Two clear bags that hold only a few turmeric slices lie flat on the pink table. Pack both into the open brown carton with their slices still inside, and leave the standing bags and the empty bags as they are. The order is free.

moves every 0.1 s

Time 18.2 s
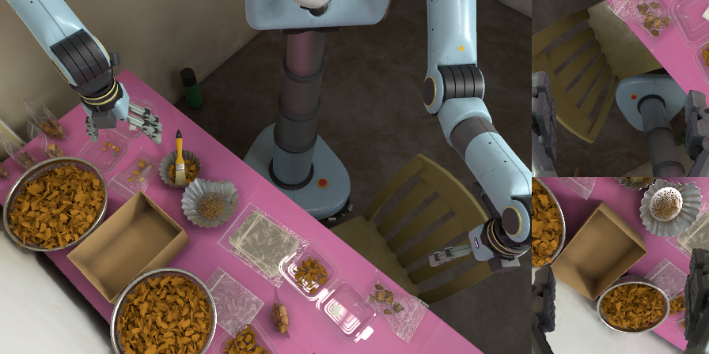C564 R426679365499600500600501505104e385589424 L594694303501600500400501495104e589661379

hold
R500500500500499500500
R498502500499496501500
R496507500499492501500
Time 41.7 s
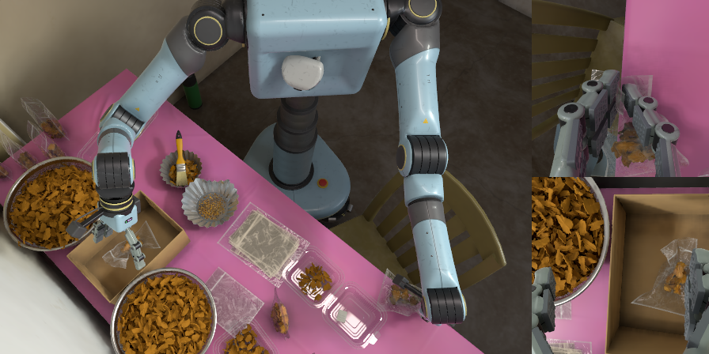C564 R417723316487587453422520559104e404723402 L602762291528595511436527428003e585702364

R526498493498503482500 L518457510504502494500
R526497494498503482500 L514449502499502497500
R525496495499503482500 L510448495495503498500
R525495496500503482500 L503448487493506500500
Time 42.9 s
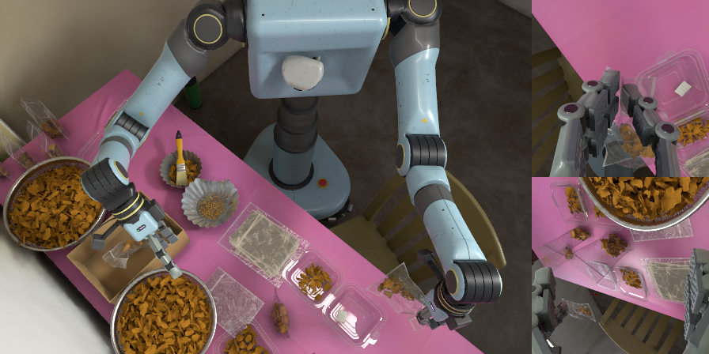C564 R448714310547575453468564570104e408723396 L582728280496599484402493479003e583700363

R521485501505502483500 L456495495493524516500
R520485501505502483500 L456492497492524516500
R519484502506502483500 L456490499491524516500
R518482502506502483500 L456487501490523516500
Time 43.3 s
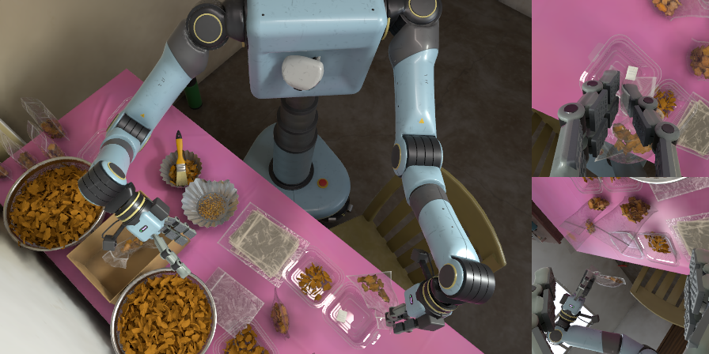C564 R457708310563564457487563576104e409723395 L563725278468593481406471516003e582701364

R517482502506502483500 L457485503489523516500
R516482503507501484500 L458482505488522516500
R515481503508501484500 L459479506487521517500
R514480503508501484500 L461477508486521517500
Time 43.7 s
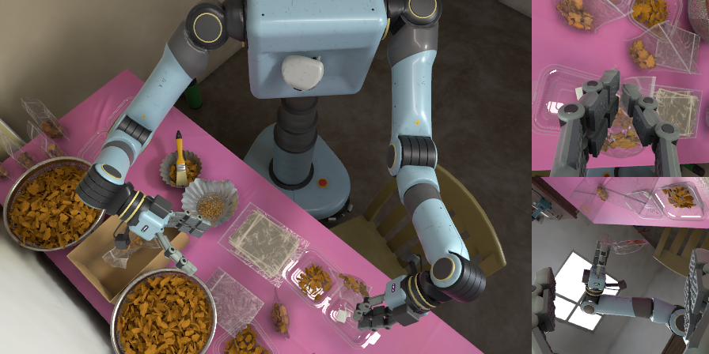C564 R464700311577551462504556583104e410723393 L544718280441579481426456551003e580704365

R514479504508500484500 L463475509485520517500
R513479504509500484500 L464472511485519517500
R512478504509500484500 L466470513485519518500
R511478504509499485500 L470468514484518518500
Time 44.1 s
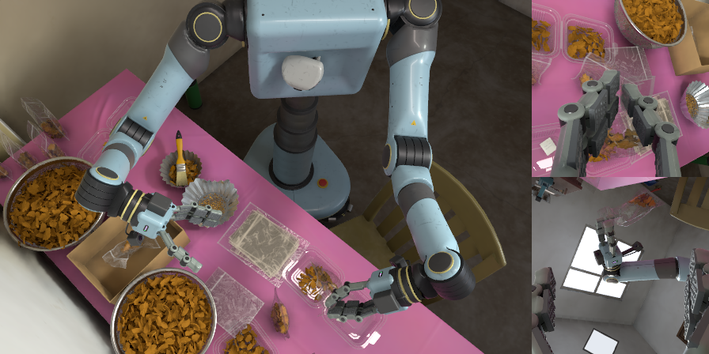C564 R470691312587536467517542589104e412723391 L529706285419557487456456578003e578705365

R511478503509499485500 L473467515483516519500
R512478503510499485500 L476465516483515520500
R513478503510499485500 L479464518483514520500
R514478502510498485500 L482462519482513520500
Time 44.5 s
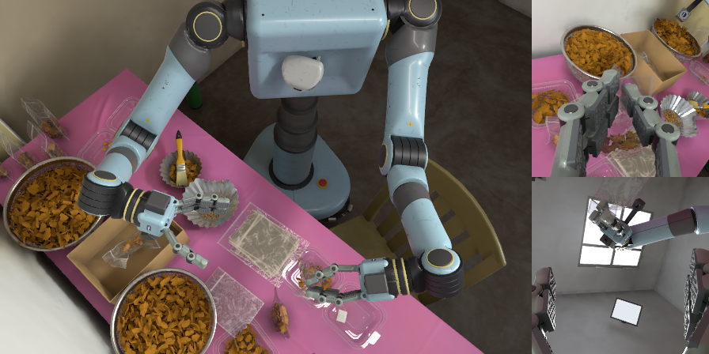C564 R475681314594520472523524594104e414724389 L518692292405530497487470595003e576707366

R516478502511497486500 L485461520482512521500
R523478501511497486500 L489460520482510522500
R530479499510497487500 L493460521483509522500
R531484499506498491500 L497461522483508522500
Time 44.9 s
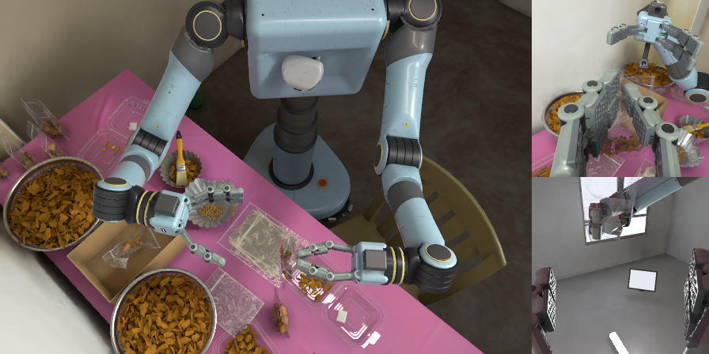C564 R485672314598503479521504598104e424726383 L513675301400499508508496600003e574709368

R527490498503499495500 L500462521483507522500
R516495499 L502468518486505519500
L504476513491503515500
L503487508495502509500
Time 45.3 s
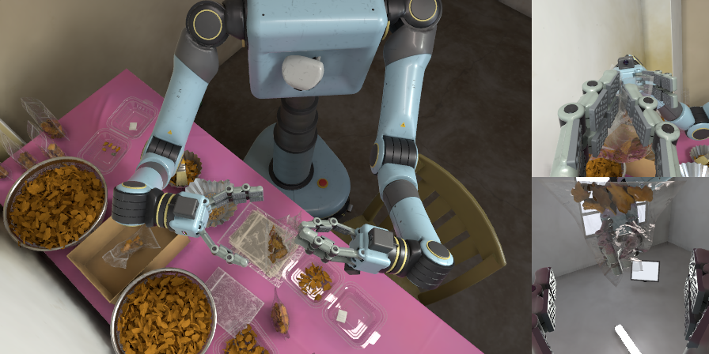C564 R493670313598500480520500598104e431728380 L513661308405475519514519597003e572711369

hold
hold
hold
hold
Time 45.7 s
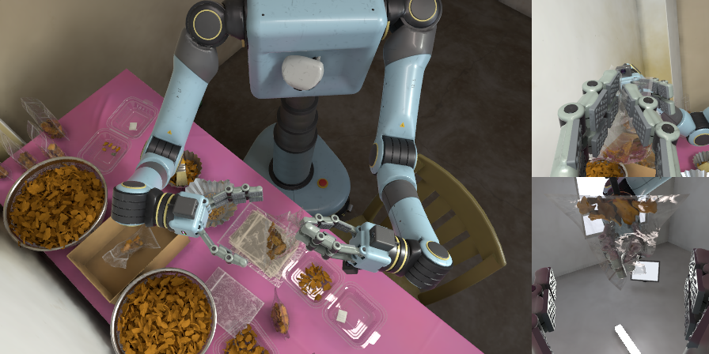C564 R493670313598500480520500598104e431728380 L514660309406472520514521597003e572711369

hold
R500499500500500501500
R502499500501498503500
R506497499502495507500
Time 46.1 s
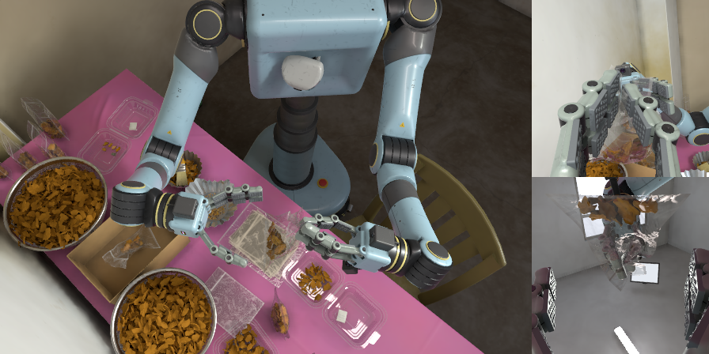C564 R493670313598502481519500598104e432727379 L514660309406472520514521597003e572711369

R509496497503492511500
R512495495504491513500
R515496496504491514500
R519498497504491513500
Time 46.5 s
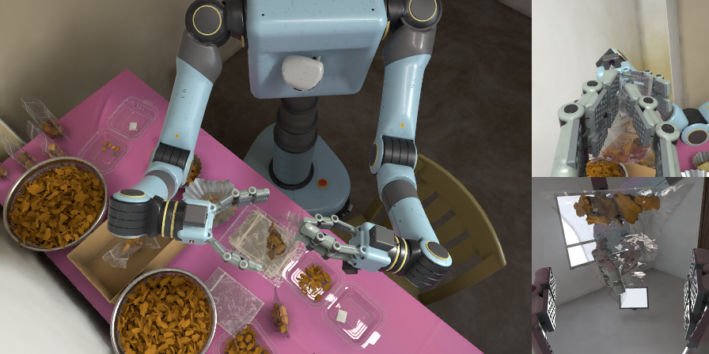C564 R498668310598520494507497600104e442717368 L514660308406472520514521597003e572711369

R522501499503494509500
R523504500501498505500
R522505500
R519505501500500500500
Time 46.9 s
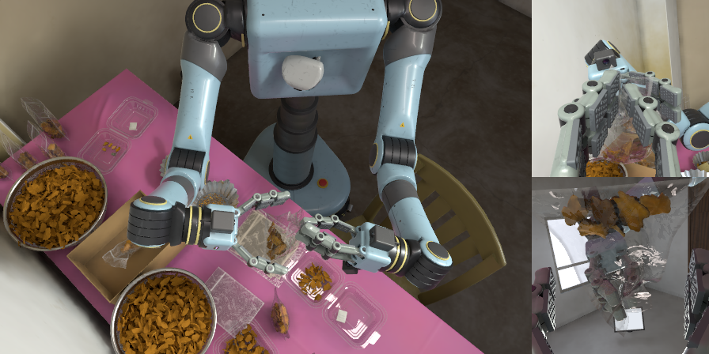C564 R507670310596529500502494600104e452714363 L514660309406472520514521597003e572711369

R512503501
hold
hold
R499499501500500500460
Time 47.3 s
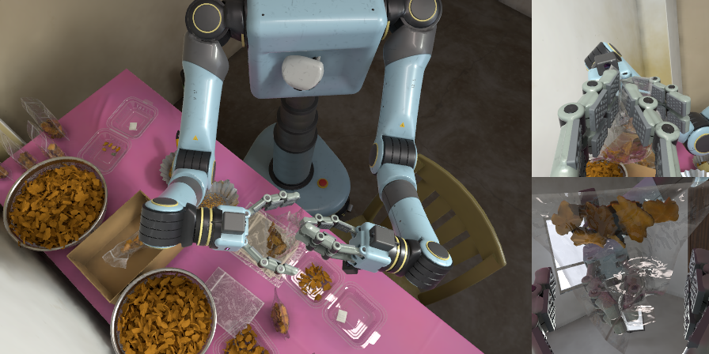C564 R510671310596528500502494600104e455715363 L514660309406472520514521597003e572711369

R500499501500500500460
R500499500500500500460
R500500500500500500460
R500500501500500500460
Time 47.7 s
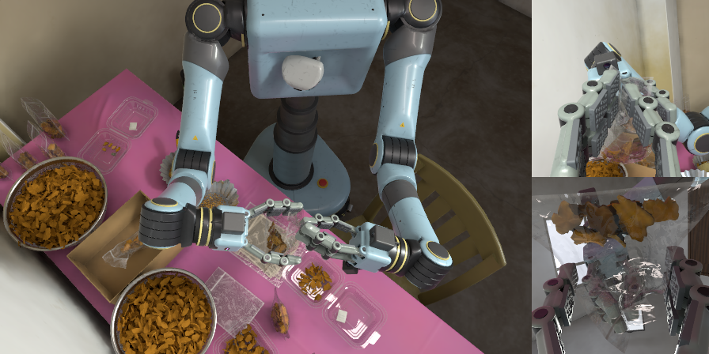C564 R510671310596528500502494600068e455714363 L514660309406472520514521597003e572711369

R500500501500500500490
R500499501500500500490
R500499500500500500490
R500499500500500500460
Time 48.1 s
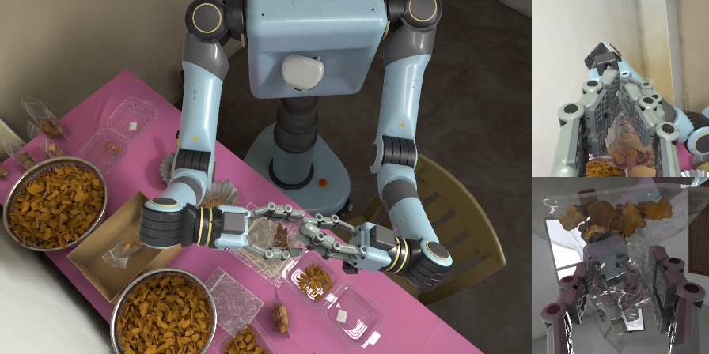C564 R510671310596528500502494600045e455714363 L514660309406472520514521597003e572711369

R500499501500500500490
R500499501500500500490
R501499500500500500490
R501499500500500500490
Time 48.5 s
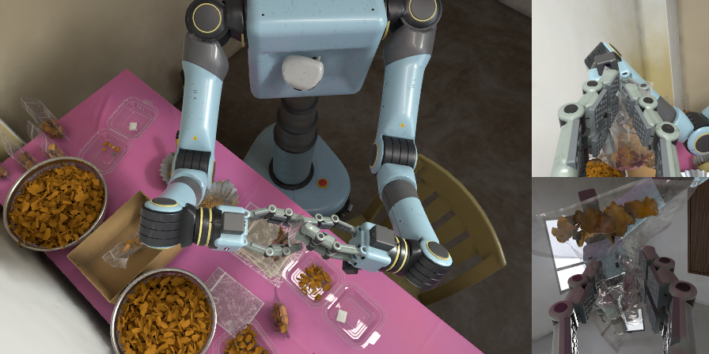C564 R510671310596528500501494600030e455714363 L514660308406472520514521597003e572711369

R500499501500500500490
R500499501500500500490
R500499501500500500490
R501499500500500500491
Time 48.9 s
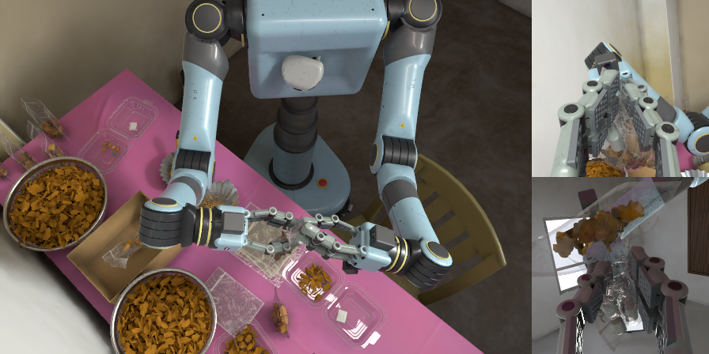C564 R510671310596529500501494600014e455714363 L514660308406472520514521597003e572711369

R501499500500500500493
R500499500500501500494
hold
R500500501500500500500
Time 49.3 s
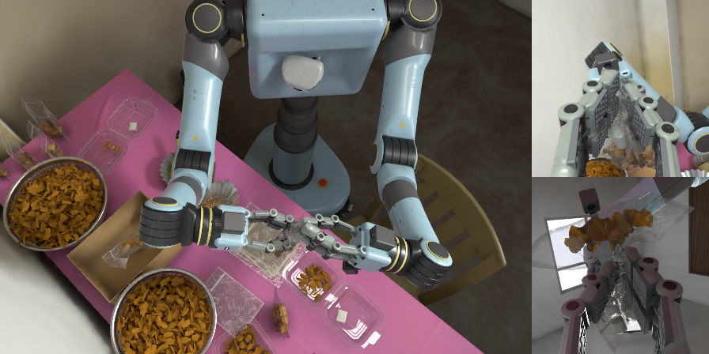C564 R510670310596529500502494600003e455714363 L514660308406472520514521597003e572711369

hold
hold
hold
hold
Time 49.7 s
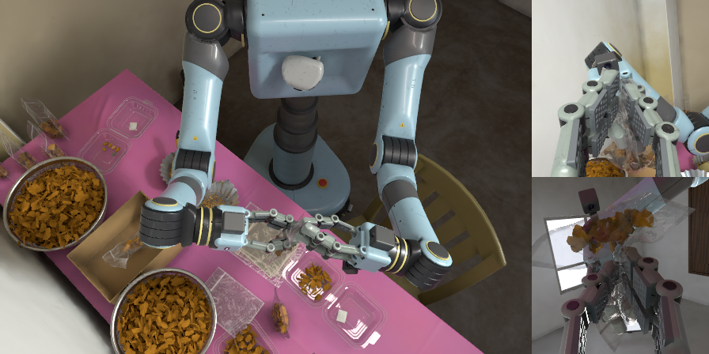C564 R510671310596529500502494600003e455715363 L514660309406472520514521597003e572711369

hold
hold
hold
hold
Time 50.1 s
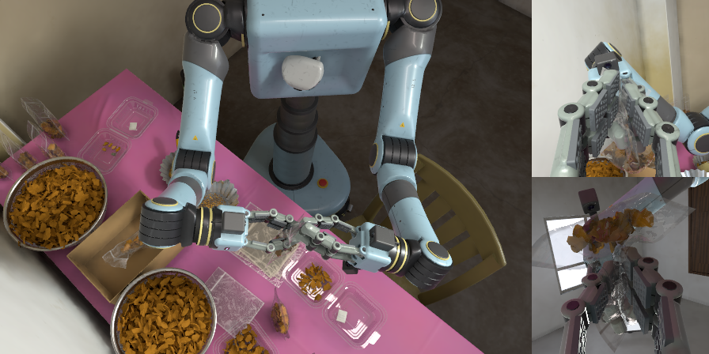C564 R510671310596529500502494600003e455715363 L514660309406472520514521597003e572711369

hold
hold
hold
hold
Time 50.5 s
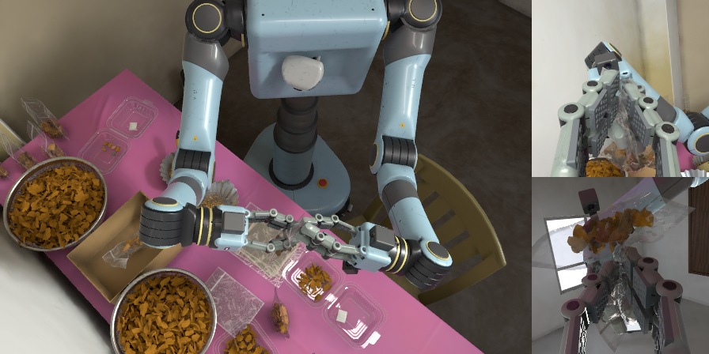C564 R510671310596529500502494600003e455715363 L514660309406472520514521597003e572711369

hold
hold
hold
hold
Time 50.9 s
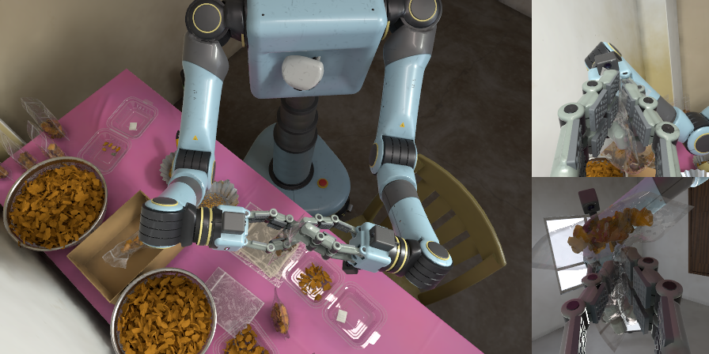C564 R510671310596529500502494600003e455715363 L514660309406472520514521597003e572711369

hold
hold
hold
hold
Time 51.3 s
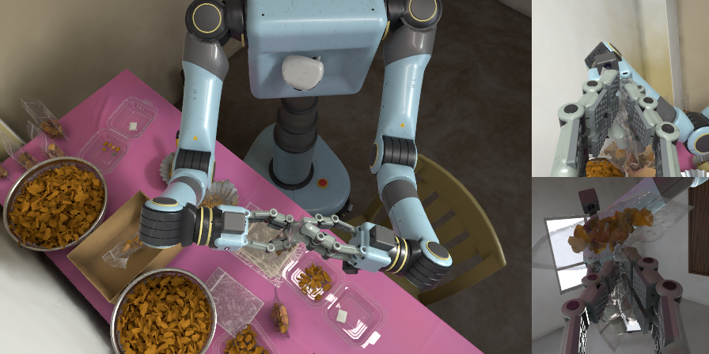C564 R510671310596529500502494600003e455715363 L514660309406472520514521597003e572711369

hold
hold
hold
hold
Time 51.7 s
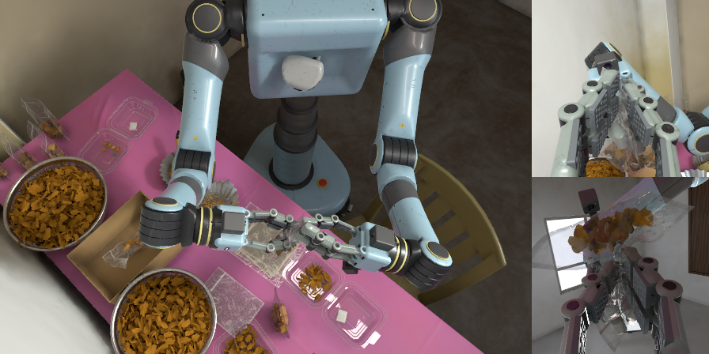C564 R510671310596529500502494600003e455715363 L514660309406472520514521597003e572711369

hold
hold
hold
hold
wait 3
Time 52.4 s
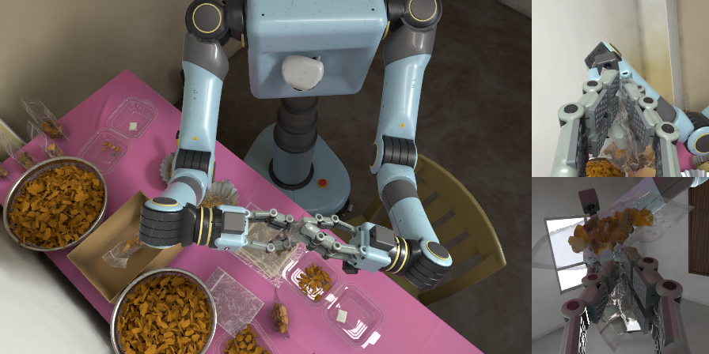C564 R510671310596529500502494600003e455715363 L514660309406472520514521597003e572711369

L500499501500500500540
hold
hold
hold
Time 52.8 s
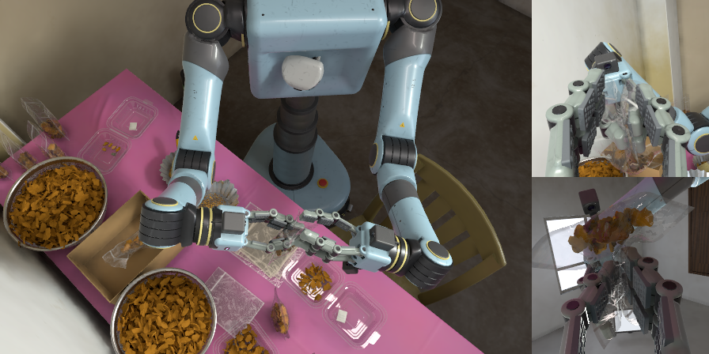C564 R510671310596529500502494600003e455715363 L514660309406472520514521597036e572711369

hold
hold
R496498500 L503501500500500500523
R490497499 L510503498
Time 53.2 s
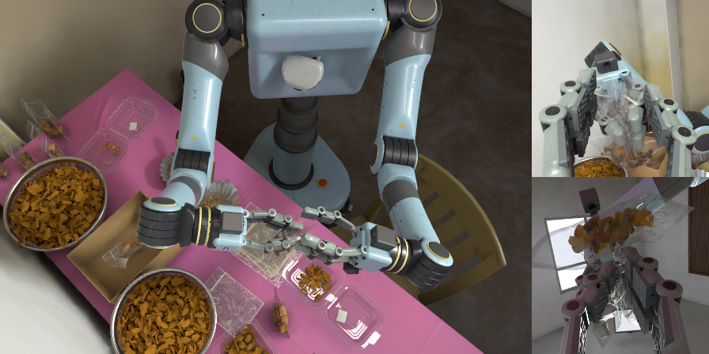C564 R509670310596529500502494600003e454714363 L515660308406472520514521597046e572711369

R482497498501501501500 L519505496
R476497498502502501500 L527507496
R468500495504505503500 L531509495
R460507492508508506500 L531509495
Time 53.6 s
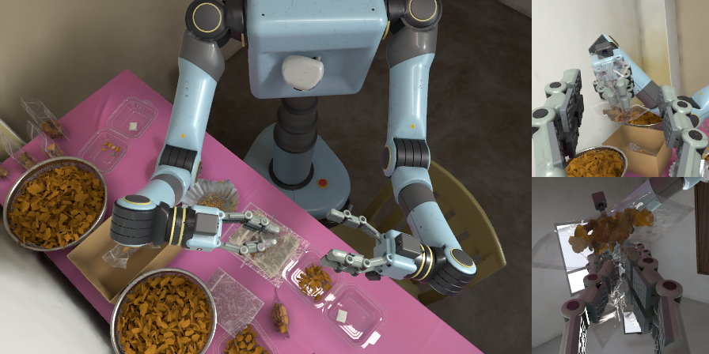C564 R497670308595532496508489599003e446712364 L527664306406472520514521597066e580711368

R458515489511513508500 L528507495
R461523486514517510500 L522506496
R465529486516519511500 L514503498
R467531487517520511500
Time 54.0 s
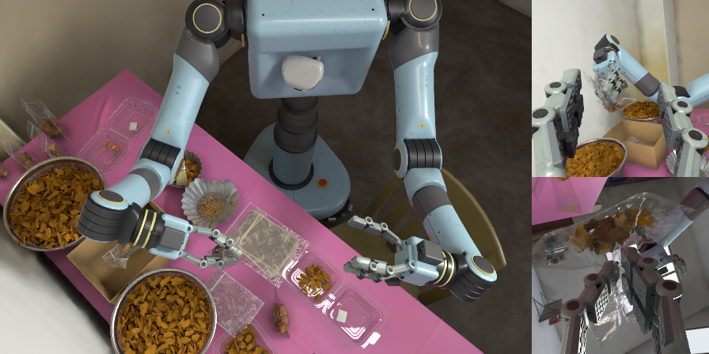C564 R480681302586547482535471589003e435712367 L535666304406472520514521597066e586711367

R467530489516521510500 L501500501
R466529490515522510500
R464528492514522510500
R462527493514523509500
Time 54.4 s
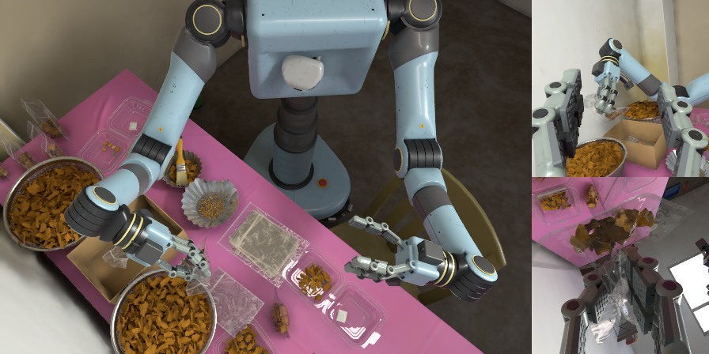C564 R465694298570564468566460564003e428714372 L535666304406472520514521597066e586711367

R461525495513523509500
R460524497513524508500
R459522499512524508500
R458521500511525508500
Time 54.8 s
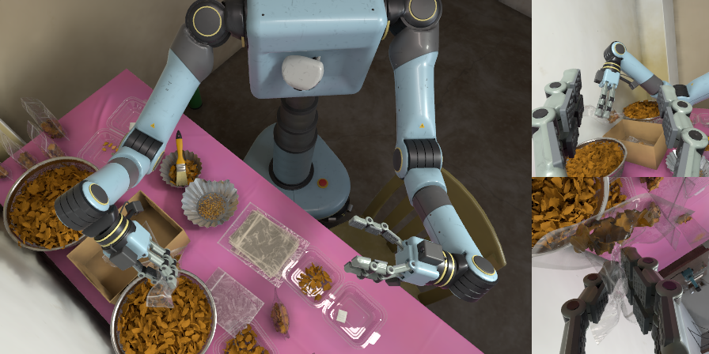C564 R447704297549578460587459527003e422716377 L535666304406472520514521597066e586711367

R457519502510525508500
R456517504509525508500
R456515506508526508500
R456513508507526508500
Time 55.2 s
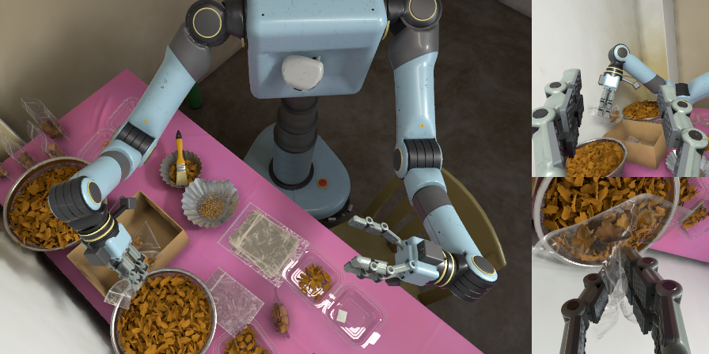C564 R428711299523587457594468486003e416716382 L535666304406472520514521597066e586711367

R455512510506526508500
R455511511505527508500
R458516515505526508500
R463525519507523507500 L500499500
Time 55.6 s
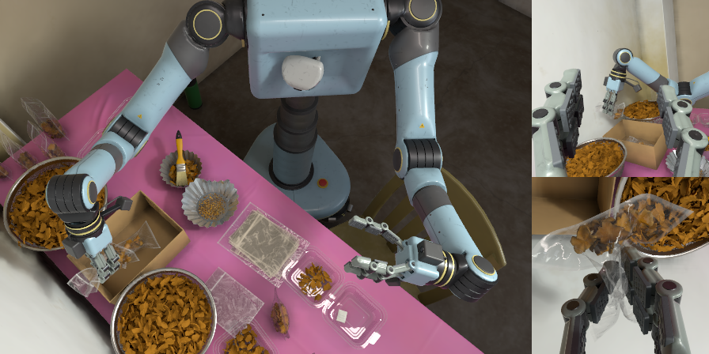C564 R409718305497592461584481449003e410717388 L535666304406472520514521597066e586711367

R471535522509517506500
R484543523510510504500
R493542520509505502500
R498534515507502501500
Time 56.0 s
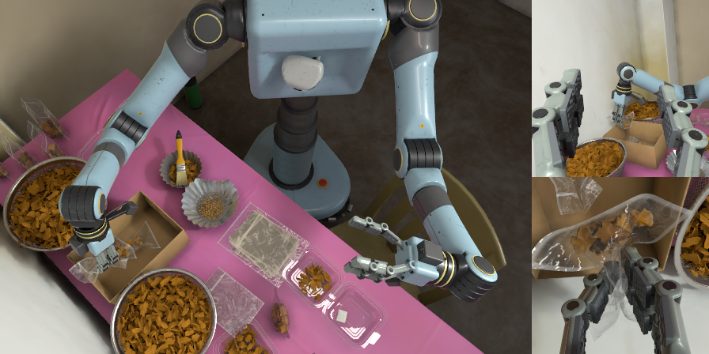C564 R402736314488596475576493436003e407722396 L535666304406472520514521597066e586710367

R500522509505501500500
R501510504
hold
R500499501
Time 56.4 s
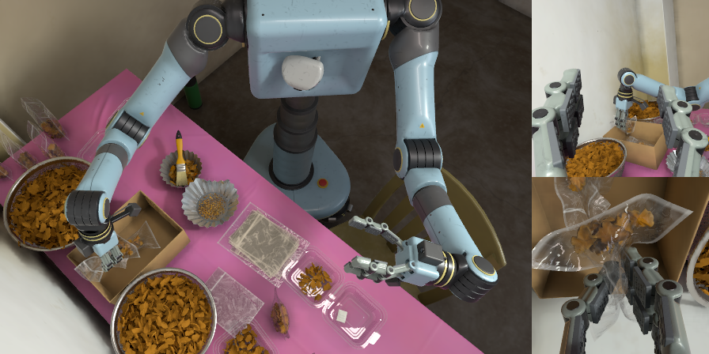C564 R403740315488597478576495435003e408724398 L535666304406472520514521597066e586710367

hold
hold
hold
R503506507503500500500
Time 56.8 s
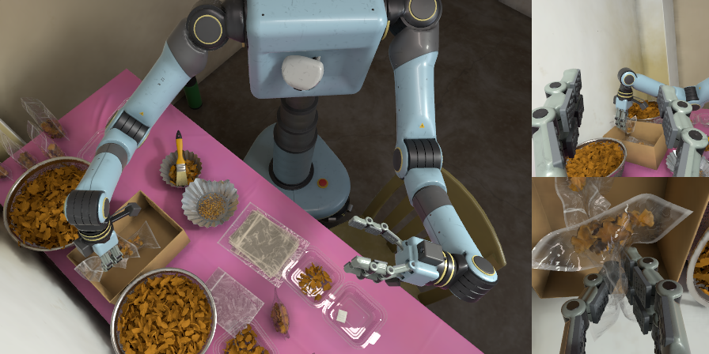C564 R403740316488597478576495435003e408724398 L535666304406472520514521597066e586710367

R505514514505501500500
R505522516505501500500
R504527514504500500500
R503529509503500500500
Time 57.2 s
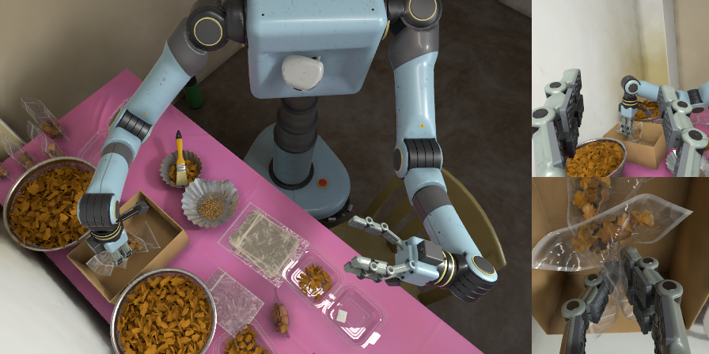C564 R405751322488598485575499434003e408728402 L535666304406472520514521597066e586710367

R502528504
R501525502
R500521502
R500512501
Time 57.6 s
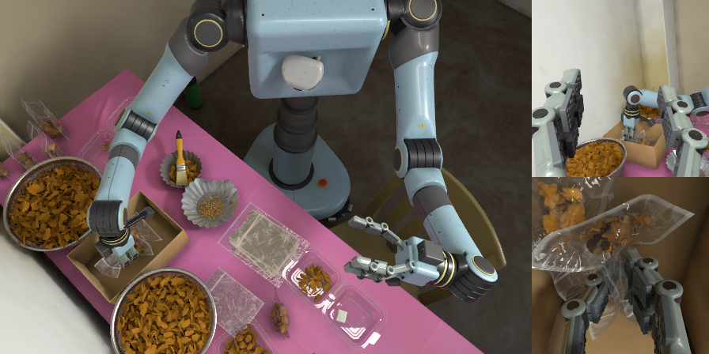C564 R405761322488598486575500434003e410732406 L535666304406472520514521597066e586710367

R501503500500500500540
R501498500500500500540
R500498500500500500540
R500498500500500500540
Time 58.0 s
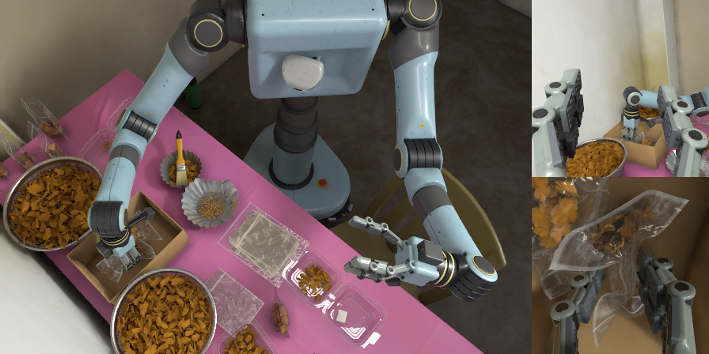C564 R405761322488598486575500434037e410732406 L535666304406472520514521597066e586710367

R500499500500500500528
hold
hold
hold
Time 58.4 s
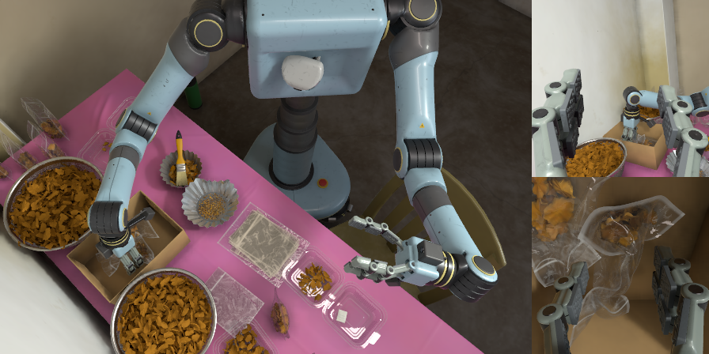C564 R405761322488598486575500434058e410732405 L535666304406472520514521597066e586710367

hold
hold
hold
hold
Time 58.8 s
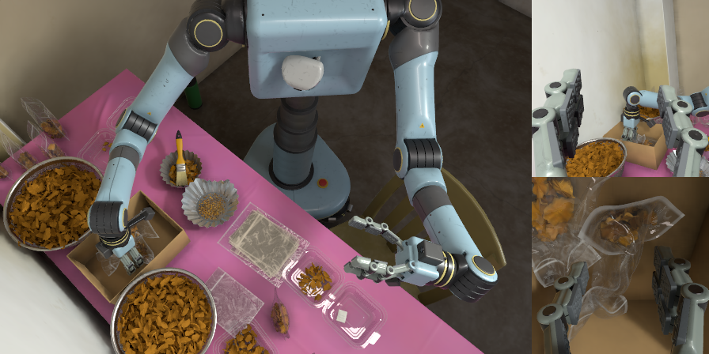C564 R405761322488598486575500434058e410732405 L535666304406472520514521597066e586710367

hold
hold
hold
hold
hold
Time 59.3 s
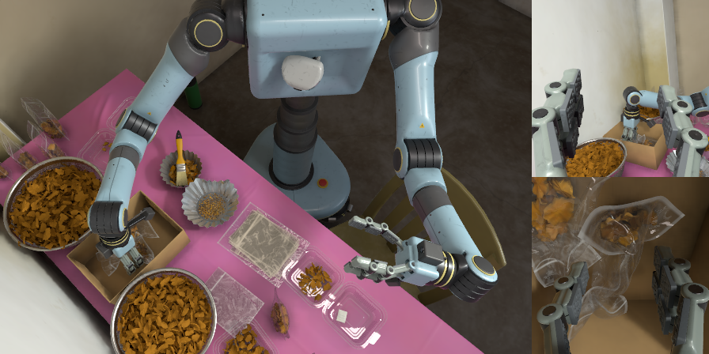C564 R405761322488598486575500434058e410732405 L535666304406472520514521597066e586710367

hold
hold
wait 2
R500491499499500500500
R501481497498500500500
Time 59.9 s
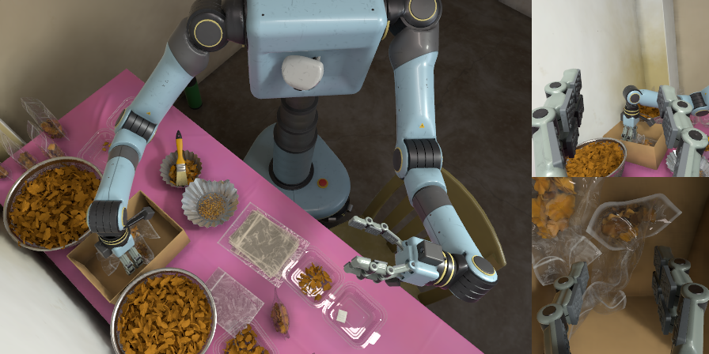C564 R405758322488598485575499434058e410732405 L535666304406472520514521597066e586710367

R502468495497500500500
R502458494495500500500
R504451494493499499500
R508449496491499498500
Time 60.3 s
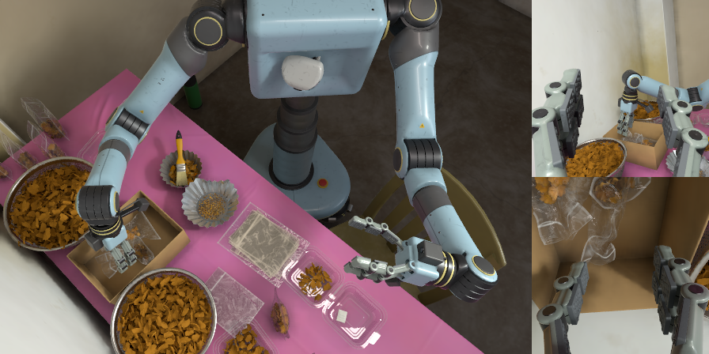C564 R407740319488596476576493435058e406726402 L535666304406472520514521597066e586710367

R512449498489499498500
R514451501489498498500
R513460503491498499500
R510471504494498499500
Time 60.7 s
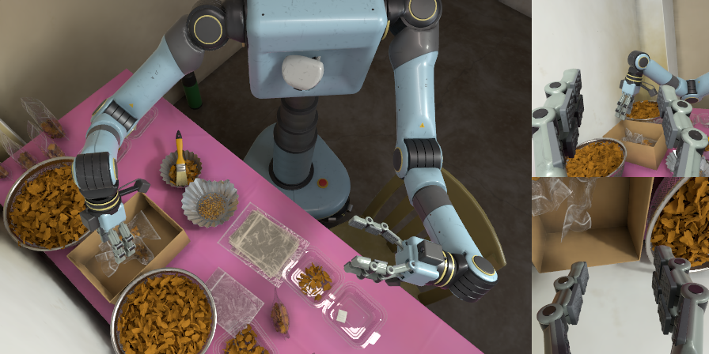C564 R412721320490592462577483439058e400718402 L535666304406472520514521597066e586710367

R506485503497499499500
R502495501
hold
hold
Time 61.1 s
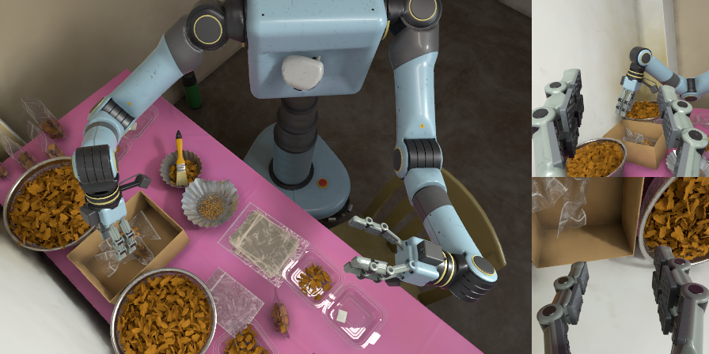C564 R413719320491592461577481439058e399717402 L535666304406472520514521597066e586710367

hold
hold
hold
hold
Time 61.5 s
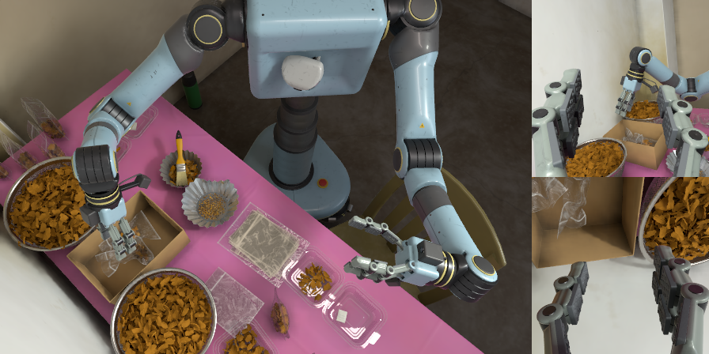C564 R413719320491592461577481439058e399717402 L535666304406472520514521597066e586710367

hold
hold
hold
hold
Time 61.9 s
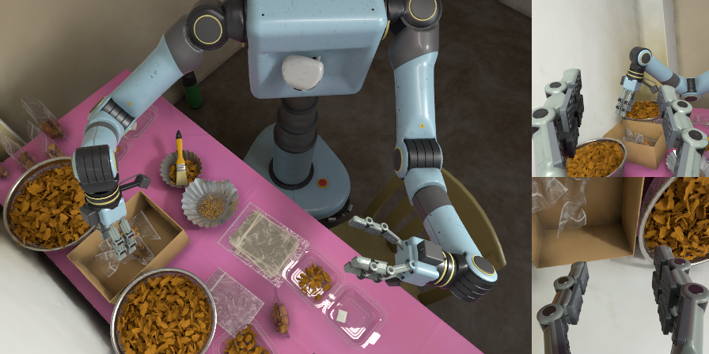C564 R413719320491592461577481439058e399717402 L535666304406472520514521597066e586710367

done
